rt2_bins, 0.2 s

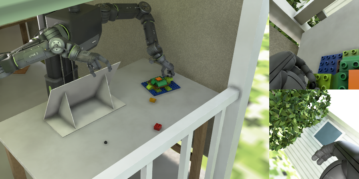R 467 -341 415, 48 13 -87, 84 22 50, 69, tips 13 -1 104, 20 80 105, 5 80 105, -8 34 55, -18 33 50. L 471 330 43, 4 1 -100, -98 -19 -4, 5, tips 15 -26 90, 15 -49 91, 6 -37 57, -8 -35 50, -18 -34 45. Base. Camera 1177 -1262 1077, -43 72 -55, 86 51 0

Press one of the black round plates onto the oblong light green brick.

0 128 128 128 128 128 128 37 128 128 128 128 128 128 128 128 128 128 128 128 128 128 128 128 128 128 128 128 128 255 128 128 128 128 129 128 128 128 127 128 127 127 128 128 127 128 128 128
